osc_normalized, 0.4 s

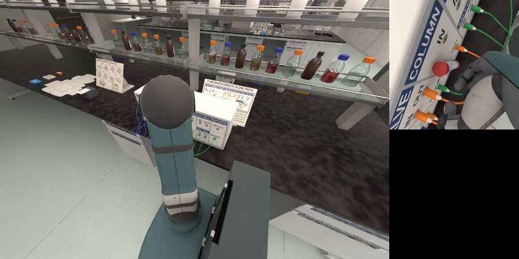R 326 -422 1012, 73 -49 -49, -56 -1 -83, 13, tips 17 28 106, 17 68 108, 7 44 74. Base. Head -66 46. Camera -27 100 1559, 29 -64 -72, -91 -41 0

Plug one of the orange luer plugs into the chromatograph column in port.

[0.090, 0.309, 0.104, -0.238, 0.194, 0.593, 0.76, 0.000, 0.000, 0.000, 0.000, 0.000, 0.000, 0.000, 0.000, 0.000, 0.000, 0.000, 0.000, 0.000, 0.000]
